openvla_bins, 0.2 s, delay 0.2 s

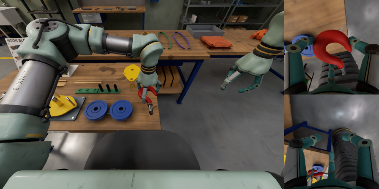R 409 -41 436, 0 64 77, -20 75 -62, 64, tips 0 -40 146, 35 20 147, -35 20 146. L 26 -7 513, 0 64 77, 97 -19 16, 93, tips 0 55 146, 46 -28 146, -47 -28 146. Base. Head 0 50. Camera 1366, 0 -64 -77

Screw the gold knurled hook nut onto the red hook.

128 128 128 128 128 128 114 128 128 128 128 128 128 128 128 128 128 128 128 128 128 128 140 128 128 128 128 128 128 128 128 128 128 128 128 128 128
